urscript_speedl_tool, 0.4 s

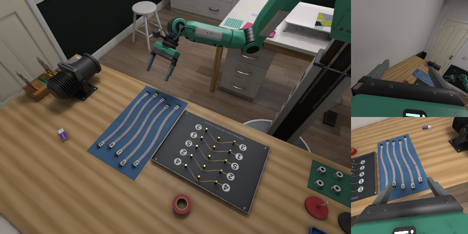R -93 587 661, -44 70 -56, -79 1 62, 98. L 380 217 39, -100 9 4, 2 -12 99, 110. Camera 710, -2 81 58, 100 2 0

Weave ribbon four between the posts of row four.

speedl(in_tool([-0.066, 0.003, 0.076, -0.04, 0.01, 0.02]), a=5) # right
rq_move(182) # right
speedl(in_tool([0.000, 0.000, 0.000, 0.00, 0.00, 0.00]), a=5) # left
rq_move(0) # left
